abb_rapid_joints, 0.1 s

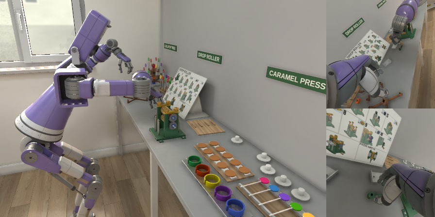R joints 121 15 -92 98 54 -104 112, 549 -5 77, 0 -1 -100, 85 -53 0, 38, tips 15 20 124, 24 73 125, 6 73 125, -10 40 66. L joints 68 78 4 112 102 -94 -10, 422 347 251, 0 1 -100, -77 64 0, 46, tips 15 -16 125, 24 -77 125, 6 -78 125, -10 -40 66. Torso joints 331. Base. Camera 112 -1348 592, 32 88 -35, 94 -34 1
T_ROB_R: MoveAbsJ [120.9,14.8,-91.9,98.4,53.7,-103.5,111.7], vmax, fine, tool0;
T_ROB_R: g_MoveTo 37.6;
T_ROB_R: Set_thumb [14.8,20.5,124.4];
T_ROB_R: Set_index [23.8,72.9,125.3];
T_ROB_R: Set_middle [6.5,73.1,125.2];
T_ROB_R: Set_ring [-10.1,40.3,65.8];
T_ROB_L: MoveAbsJ [67.6,78.0,3.8,112.0,102.3,-93.6,-9.6], vmax, fine, tool0;
T_ROB_L: g_MoveTo 46.1;
T_ROB_L: Set_thumb [15.1,-16.2,124.5];
T_ROB_L: Set_index [23.6,-77.2,125.2];
T_ROB_L: Set_middle [6.3,-77.5,125.2];
T_ROB_L: Set_ring [-10.0,-40.5,66.0];
Set_torso [331.3];
Set_base [0.0,0.0,0.0];

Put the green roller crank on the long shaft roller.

T_ROB_R: MoveAbsJ [120.4,15.0,-92.1,98.6,53.2,-103.2,111.9], vmax, fine, tool0;
T_ROB_R: Set_thumb [14.9,20.3,124.4];
T_ROB_R: Set_middle [6.5,72.9,125.6];
T_ROB_R: Set_ring [-10.0,40.3,65.9];
T_ROB_L: Set_thumb [15.0,-16.1,124.5];
T_ROB_L: Set_index [23.6,-77.0,125.1];
T_ROB_L: Set_middle [6.3,-77.5,124.9];
T_ROB_L: Set_ring [-10.0,-40.5,66.3];
Set_base [0.0,0.2,0.0];
